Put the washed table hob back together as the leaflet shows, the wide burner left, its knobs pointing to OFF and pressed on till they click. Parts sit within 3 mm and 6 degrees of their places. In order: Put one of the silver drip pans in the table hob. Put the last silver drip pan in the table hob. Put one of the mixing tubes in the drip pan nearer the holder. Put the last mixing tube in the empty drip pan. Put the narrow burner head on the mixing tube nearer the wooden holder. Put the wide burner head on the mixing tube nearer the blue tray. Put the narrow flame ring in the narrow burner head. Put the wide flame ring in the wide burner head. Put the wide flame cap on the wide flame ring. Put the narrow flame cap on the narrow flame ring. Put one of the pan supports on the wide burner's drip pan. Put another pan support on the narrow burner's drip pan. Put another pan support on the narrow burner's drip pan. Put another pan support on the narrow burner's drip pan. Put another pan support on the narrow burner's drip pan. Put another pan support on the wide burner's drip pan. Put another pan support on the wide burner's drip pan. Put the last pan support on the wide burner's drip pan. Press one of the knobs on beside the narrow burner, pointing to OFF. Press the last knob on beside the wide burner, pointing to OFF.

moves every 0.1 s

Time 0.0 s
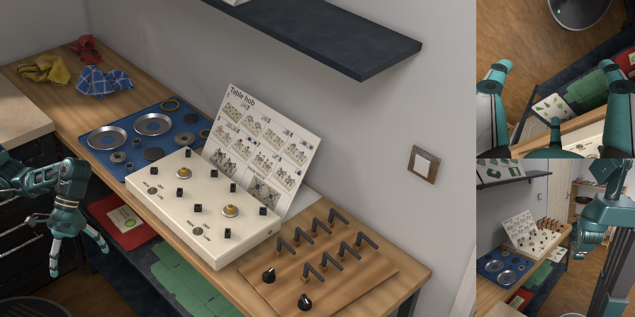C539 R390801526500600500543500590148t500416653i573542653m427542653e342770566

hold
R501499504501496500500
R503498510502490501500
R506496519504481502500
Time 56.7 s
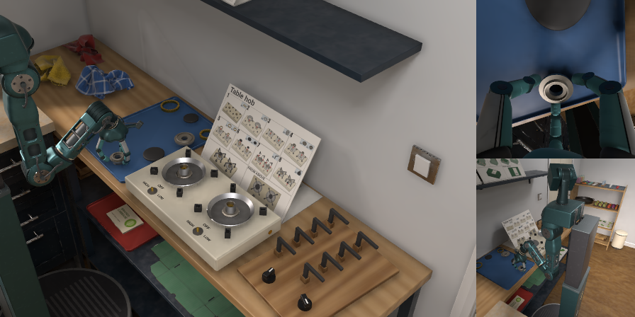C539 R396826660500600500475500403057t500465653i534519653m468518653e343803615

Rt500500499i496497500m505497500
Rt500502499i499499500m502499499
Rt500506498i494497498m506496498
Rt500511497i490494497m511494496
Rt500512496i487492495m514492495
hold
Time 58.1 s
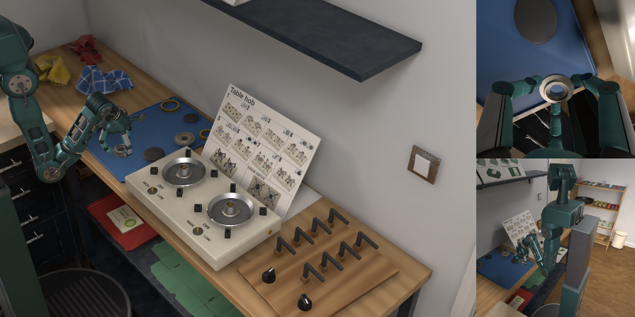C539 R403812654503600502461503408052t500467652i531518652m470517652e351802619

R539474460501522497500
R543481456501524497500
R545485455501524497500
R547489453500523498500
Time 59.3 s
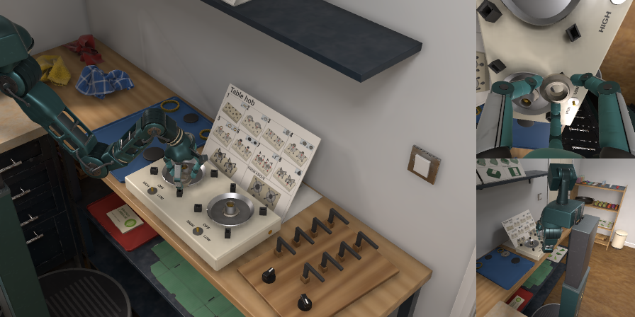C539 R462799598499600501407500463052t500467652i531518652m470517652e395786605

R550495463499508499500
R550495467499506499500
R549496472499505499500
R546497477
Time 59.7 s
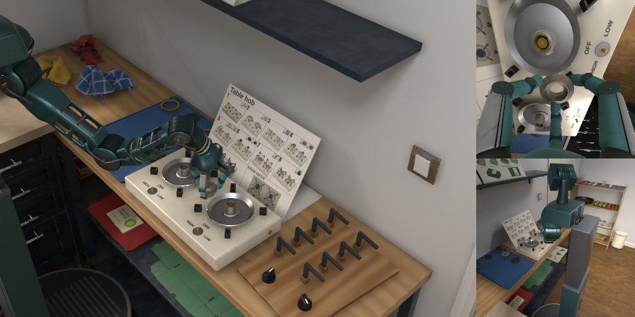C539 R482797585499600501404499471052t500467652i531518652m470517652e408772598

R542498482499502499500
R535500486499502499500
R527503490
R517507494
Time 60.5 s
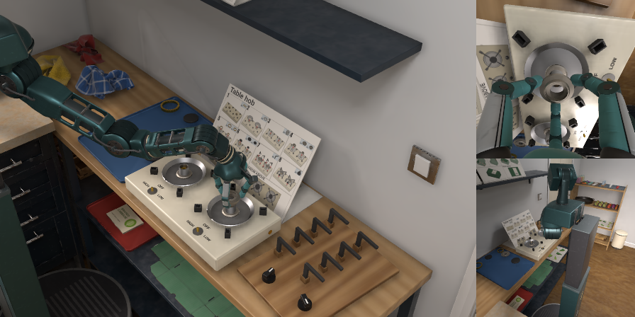C539 R497800579500600500404500473052t500467652i531518652m470517652e418757594

hold
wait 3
R500505501
R500509501
R500512501
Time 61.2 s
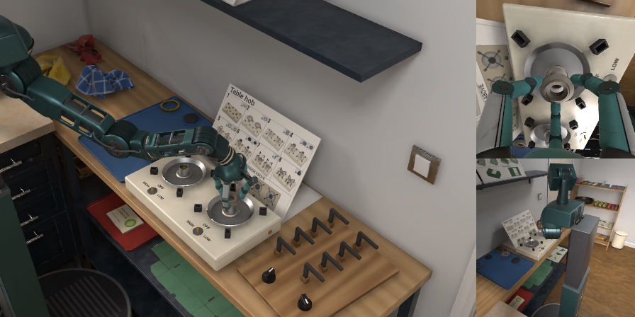C539 R497802580500600500404500473052t500467652i531518652m470517652e418757594

R500512501
R500510501
R500506500
hold
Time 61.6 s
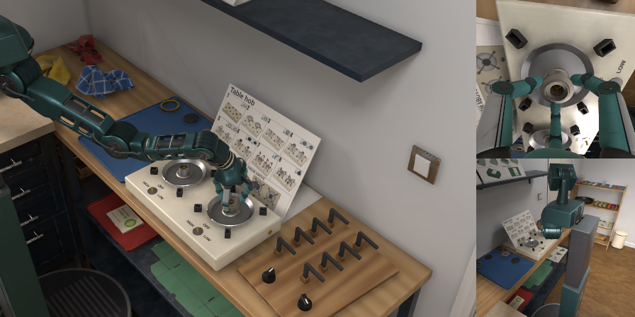C539 R497806580500600500404500473052t500467652i531518652m470517652e417758594

R499501500
hold
R500501500
hold
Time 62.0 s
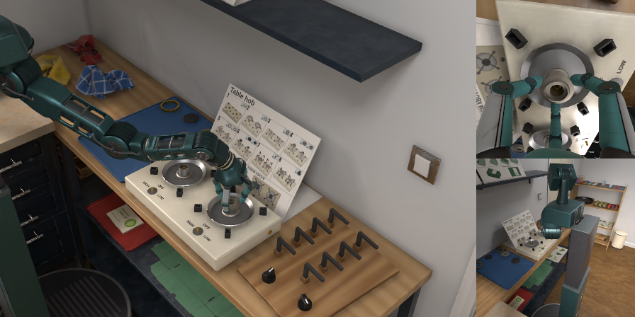C539 R497806580500600500404500473052t500467652i531518652m471517652e417758594

hold
Rt500508498i491494497m510494497
R500500500t500503499i497498499m503498499
R500499500t500499500i501500500m499500500
R500499500t500499500m499501500
R500498500t500498500i501501500m498501500
R500496500t500498500i502501500m498501500
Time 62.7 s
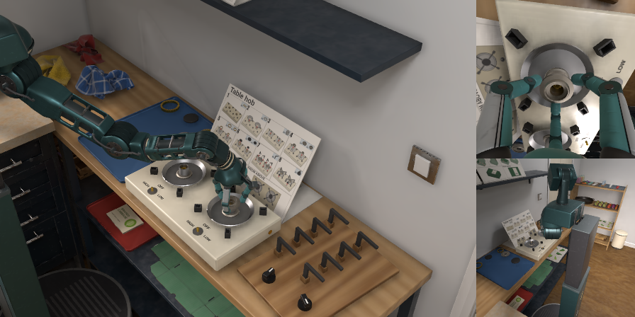C539 R497806580500600500404500473057t500465653i533519652m468518652e417758594

R498489502t500493500i505503500m495503500
R495483506500499500500t500488500i510506500m491505500
R488485514500497500500t500484500i514508500m487508500
R481490523500494500500t500483500i516509500m485509500
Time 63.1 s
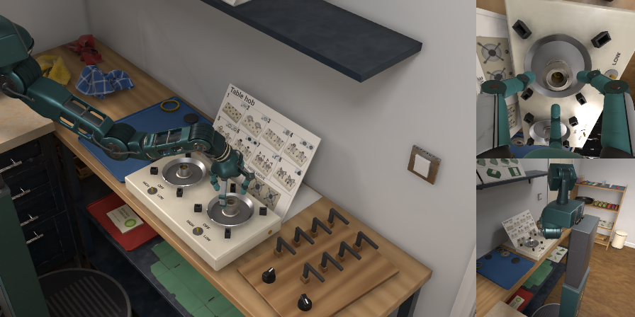C539 R493800583501600500405501470082t500451653i544525652m459524653e416761596

R472496534500490501500t500488500i511506500m488507500
R468498542500487501500t500493500i505503500
R467500551500483501500
R469500556500480501500
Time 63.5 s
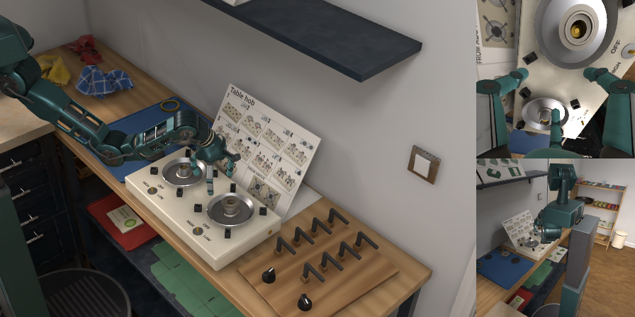C539 R481799602501600500413501451101t500442653i551530652m449529653e409773603

R472500561500477501500
R476500563500475501500
R478501564500473501500
R480501563501472501500
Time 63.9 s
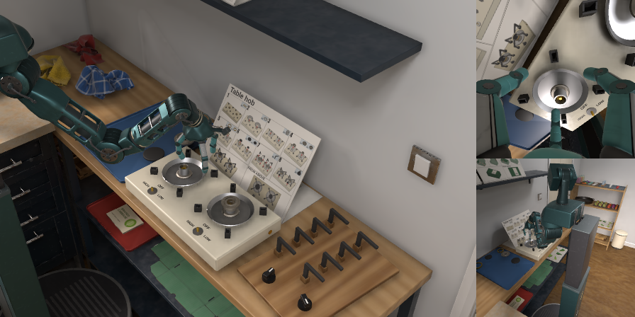C539 R470799627501600499436500424101t500442653i551530652m449529653e405779614

R481500564501472501500
R482500564501472501500
R483501564500472501500
R483503564500473501500
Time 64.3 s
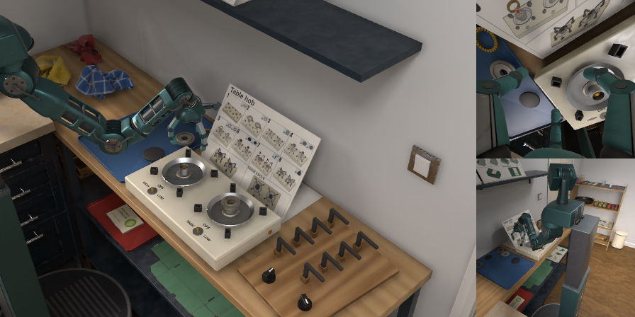C539 R463799653500600499471499404101t500441653i551530652m449529653e404779626

R483507564501474500500
R483511562501474500500
R485518558501477500500
R487524551501480500500
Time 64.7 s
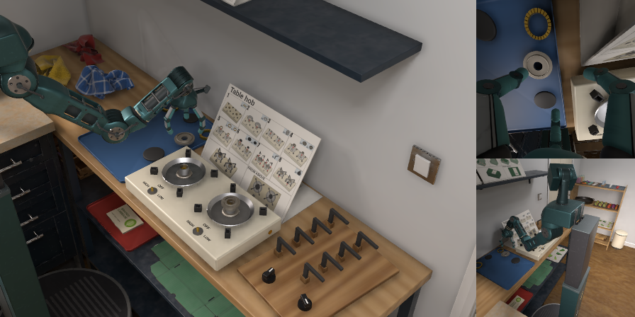C539 R457804676500600499502499400101t500441653i551530652m449529653e403777638

R490530538501485500500
R494531524501490500500
R497527511501495500500
R499520503
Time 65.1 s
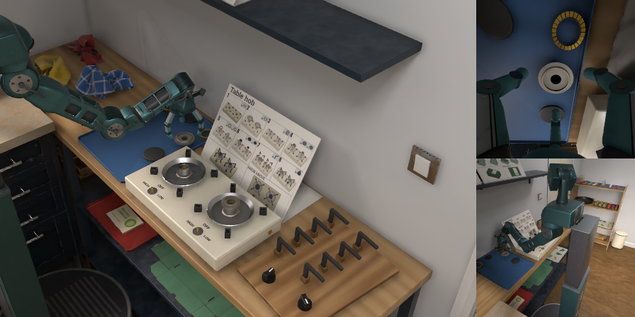C539 R454817688500600500518500402101t500441653i551530652m449529653e400778643

R500511500
R500504500500500500500
hold
hold
hold
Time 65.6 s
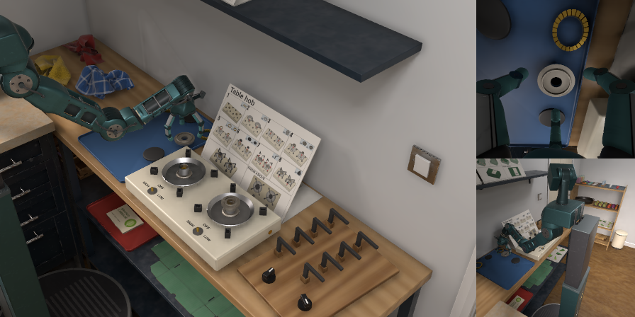C539 R454819688500600500518500402101t500441653i551530652m449529653e399779643

hold
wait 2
R500504499t500505500i495497500m504498500
R499508499
R499513499m504498500
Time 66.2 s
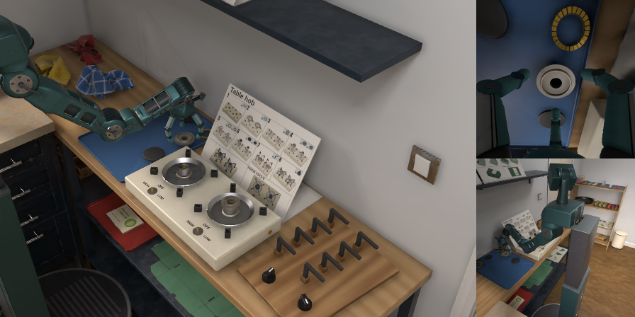C539 R453821687500600500518500402093t500446653i548527652m452528653e399779642

R500516499t500503500i495497500m504498500
R500514500t500503500m504498500
R500510500t500504500i495497500m504498500
Rt500504500i496497500m504498500
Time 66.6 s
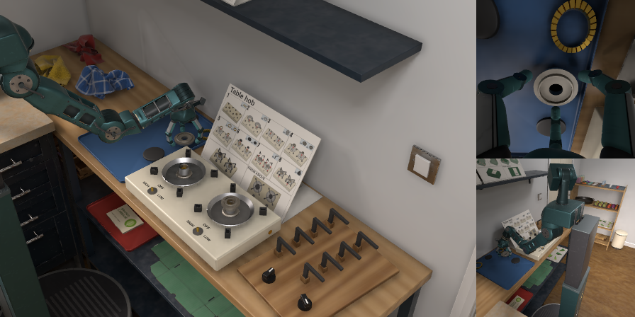C539 R453826687500600500518500402084t500449653i543525652m456525653e398780642

Rt500505500i496497500m504498500
R500500500t500505500i496498500m504498500
Rt500505500i496498500m504497500
Rt500505500i496498500m504497500
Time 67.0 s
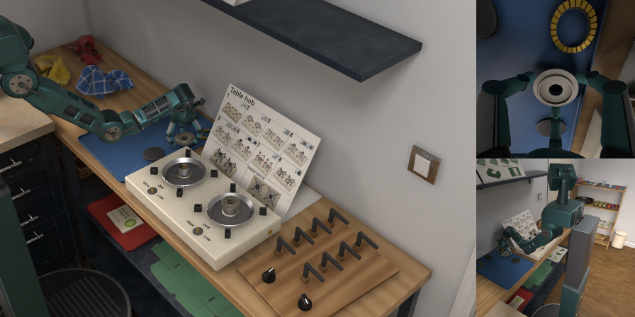C539 R453826687500600500518500402074t500455653i539523652m460523653e398780642

Rt500505500i499500500m504497500
Rt500500499m504497500
Rt500504499i495497499m504497499
Rt500508498i489494498m509495498
Rt500512498i485491497m513493497
Ri486492497
hold
Rm513493497
R500498500
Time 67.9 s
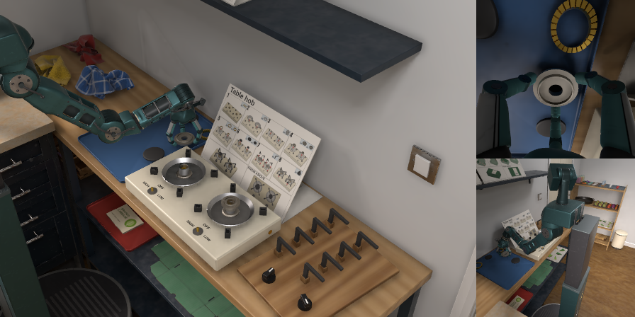C539 R453826687500600500518500402070t500457652i538522652m462522652e398780642

R500488499500501500500
R501476496500503500500
R501464486500509500500
R502458475500515500500
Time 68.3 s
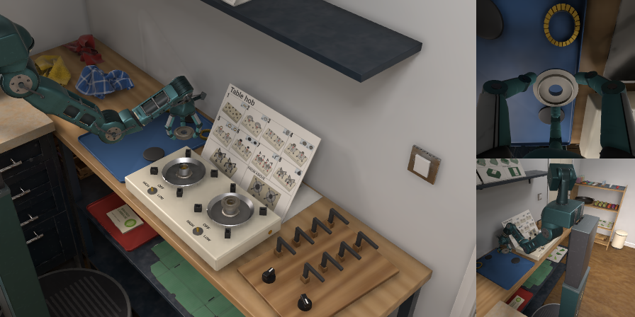C539 R454816683500600500510500400070t500457652i538522652m462522652e399780641

R502461461500523500500
R503467451500528500500
R503476444500532501500
R504482442499534501500
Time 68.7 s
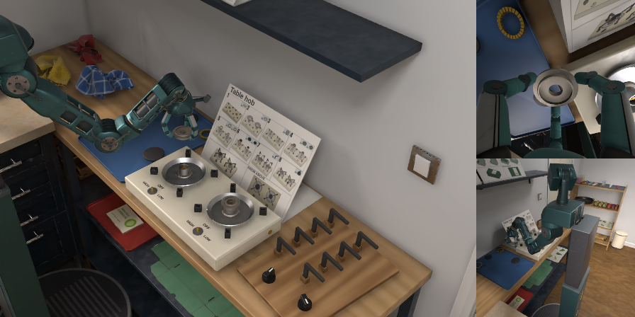C539 R455803663500600501469501405070t500457652i538522652m462522652e398783633

R504488441499535501500
R504489442499534500500
R503492443499532500500
R503493446499529500500
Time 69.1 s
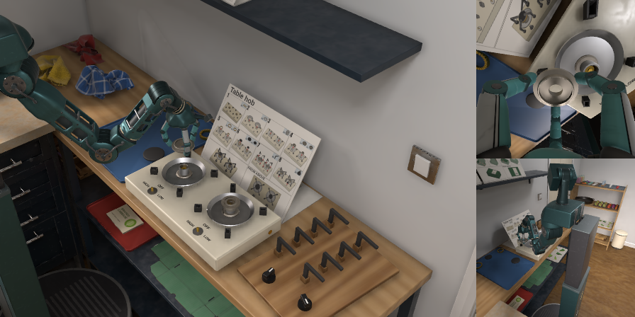C539 R457799639500600500429500430070t500457652i538522652m462522652e396786623

R503496453499524500500
R503498462499518500500
R502503474499511500500
R501506485500506500500
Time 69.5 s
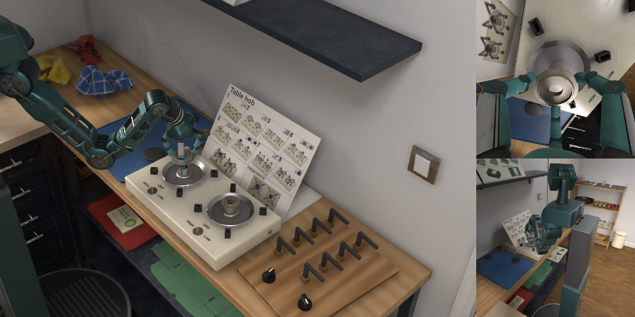C539 R458799625500600500415500448070t500457652i538522652m462522652e395787617

R500505494
R500502498
R500500500499500500500
hold
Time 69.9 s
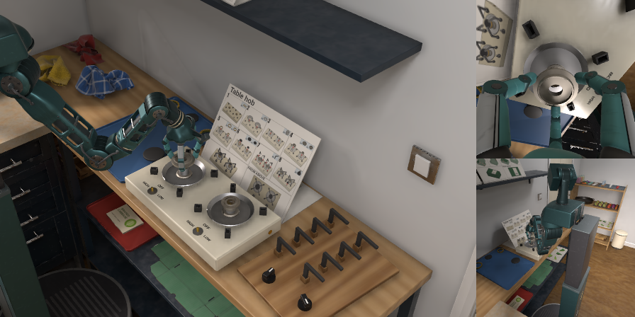C539 R458800624500600500414500449070t500457652i537522652m462522652e395787616

hold
hold
R500504500
R500509500
R500512500
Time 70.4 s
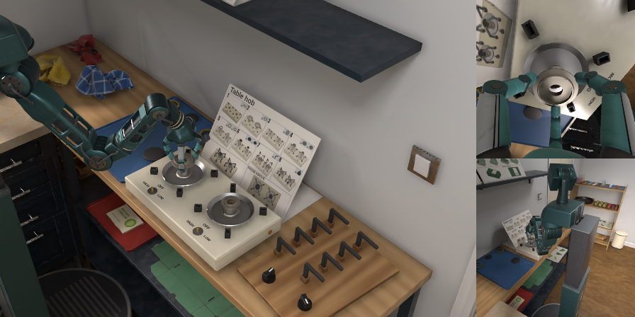C539 R458802624500600500414500449070t500457652i538522652m462522652e394788616

R500511500
R500509500
R500507500
hold
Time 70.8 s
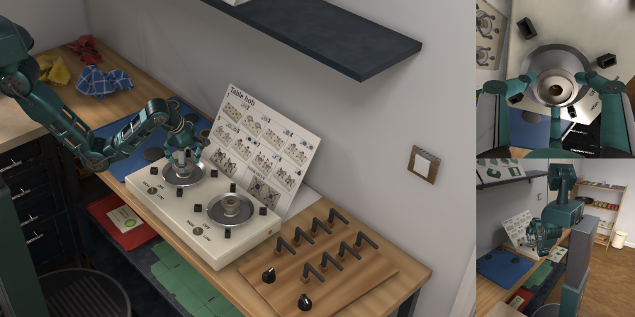C539 R458806624500600500414500449070t500457652i538522652m462522652e392789616

hold
Rt500508499i491494498m510494498
R500500500t500503500i497498500m503498500
Rt500499500i501500500m499500500
R500499500t500499500i501501500m499501500
Rt500498500i502501500m498501500
R500497500t500498500i502501500m498501500
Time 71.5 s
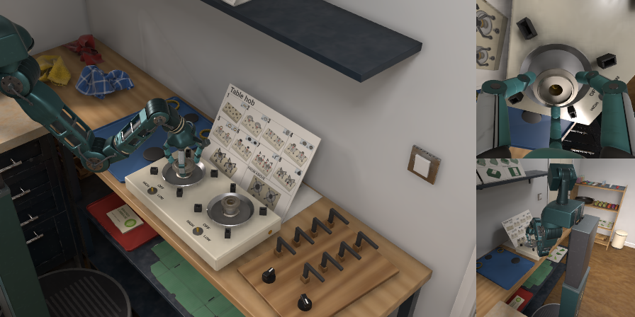C539 R458806624500600500414500449075t500454653i540523652m460523653e392789616

R500492500t500494500i505503500m495503500
R500487500t500494500i505503500m494503500
R500487500
R500490500
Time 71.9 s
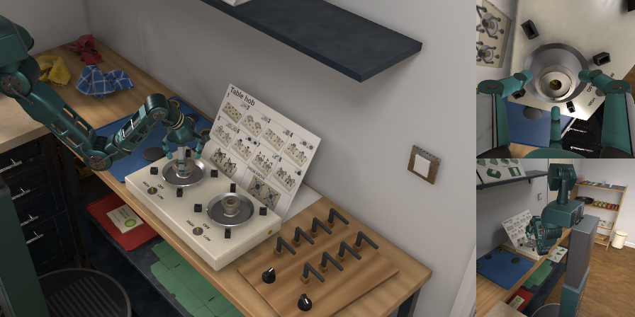C539 R458801624500600500414500449086t500448653i544525652m455526653e394788616

R500494500
hold
hold
hold
R496495507500498500500t500505500i496497500m504498500
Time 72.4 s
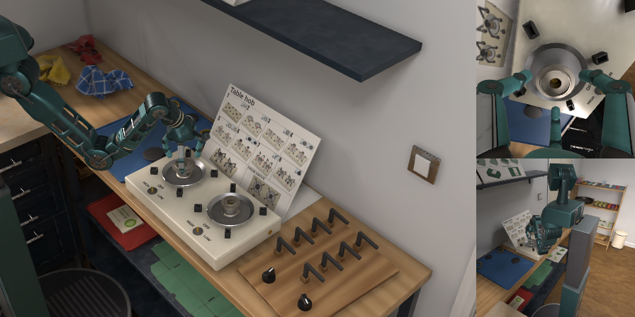C539 R458800624500600500414500449087t500448653i544526652m455526653e395787616

R491491515500495500500
R484491529500491500500t500505500m504498500
R478496540500487500500t500505500i496498500m504497500
R473499550500483500500t500505500i496498500m504497500
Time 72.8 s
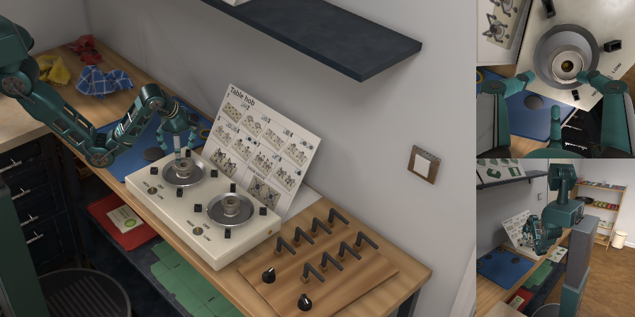C539 R452797635500600500421500439077t500454653i540523652m459524653e393788621

R472500556500480500500t500505500i496498500m504497500
R477500560500479501500t500505500i496498500m504497500
R485500561500479501500t500505500i496498500m504497500
R499500560501481501500t500505500i496498500m505497500
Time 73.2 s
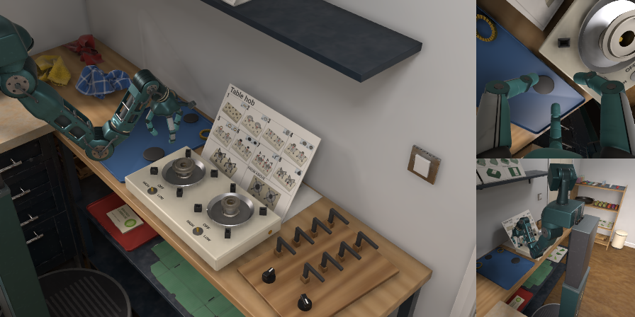C539 R442797659500600499442499419066t500460653i536521652m464521653e391789631

R513500557501484500500t500506500i496498500m505497500
R527499550501488500500t500506500i496498500m505497500
R537500543501491500500t500506500i496497500m505497500
R541501536501494500500t500506500i496498500m505497500
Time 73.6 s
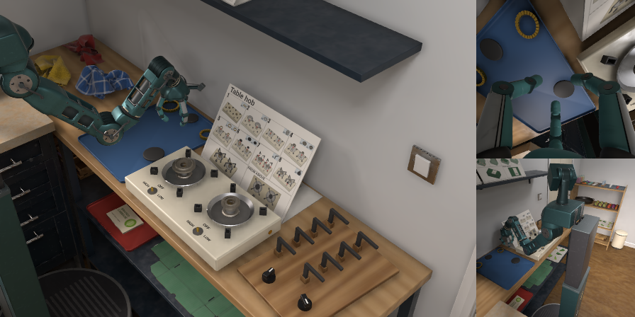C539 R451797680499600499458499409054t500467653i532518652m469518653e398780642

R542504531501495499500t500506500i496498500m505497500
R540510527501496499500t500506500i496498500m505497500
R536518524501497499500t500506500i496498500m505497500
R529527519501498499500t500506500i496498500m505497500
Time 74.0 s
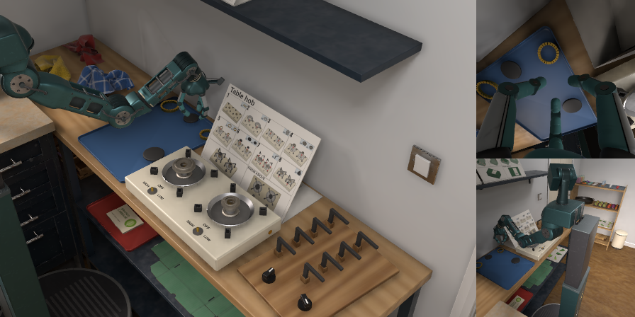C539 R467801692499600499464499407041t500474653i527516652m475515653e407768648

R522534514501498498500t500505500i496498500m505497500
R515536508t500505500i496498500m505497500
R509532504501499499500t500505500i496498500m505497500
R505526500t500505500i496498500m505497500
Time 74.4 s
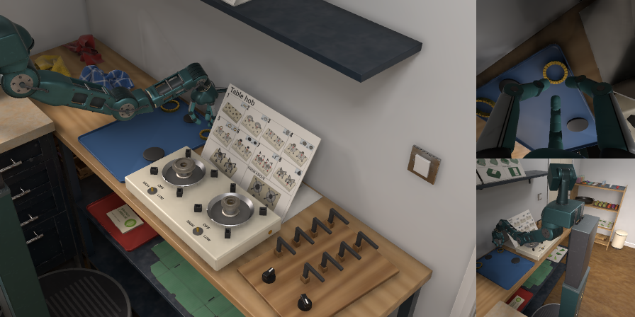C539 R473814697499600499466499406031t500480653i524514652m480512653e409764650

R503519499t500506500i496498500m505497500
R501510499t500506500i496498500m505497500
Rt500506500i496498500m505497500
Ri496498500m505497500
